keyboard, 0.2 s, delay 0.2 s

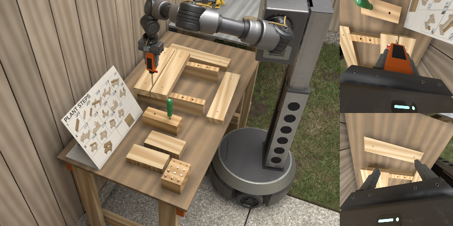R 193 1025 1874, 0 100 0, 100 0 3, 95. L -88 1037 1409, 0 100 0, -91 0 41, 42. Base. Camera 1338, 0 70 72, 100 0 0

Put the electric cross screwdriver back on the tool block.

L> d1 f7 s18 e10 x16
